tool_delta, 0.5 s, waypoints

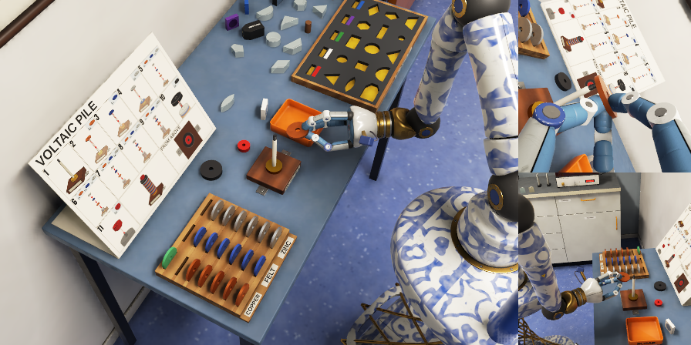R 105 1017 828, -100 7 -3, -6 -49 87, 1, tips 0 -7 146, 9 7 147, -6 2 145. Base. Camera 1171, 0 82 57, 100 0 0

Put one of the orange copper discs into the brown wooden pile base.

R494499551500500491502t500513492i481488487m516493489 B500500500
